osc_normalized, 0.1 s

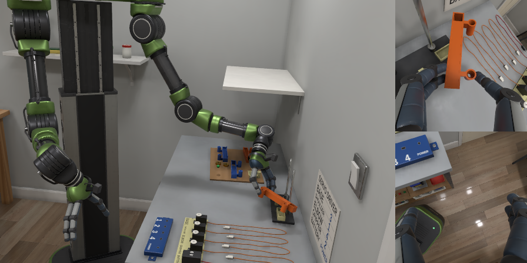R 598 -125 905, 32 17 -93, 68 -73 11, 126, tips 0 -88 138, 12 87 139, -12 87 139. L 586 531 897, 58 -7 -81, 21 -95 24, 47, tips 0 32 145, 12 -32 147, -12 -32 146. Base. Camera 1577 -265 1556, -84 42 -33, 43 90 5

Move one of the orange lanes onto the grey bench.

[-0.022, 0.056, 0.020, 0.041, 0.006, 0.000, -1.00, 0.000, 0.000, 0.000, 0.000, 0.000, 0.000, 0.000, 0.000, 0.000, -0.054, -0.103, 0.073, -0.181, 0.057, 0.054, 0.49, 0.000, 0.000, 0.000, 0.000, 0.000, 0.000, 0.000, 0.000, 0.000, 0.000, 0.000, 0.000]
